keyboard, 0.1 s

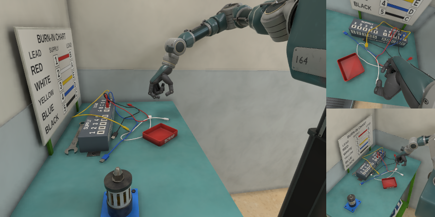R 12 264 744, 30 89 -33, -94 34 7, 12, tips 17 28 106, 17 66 108, 6 43 74, -10 40 66, -21 39 59. Base. Camera 1194, 2 39 92, 100 -4 0

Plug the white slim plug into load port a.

> q4
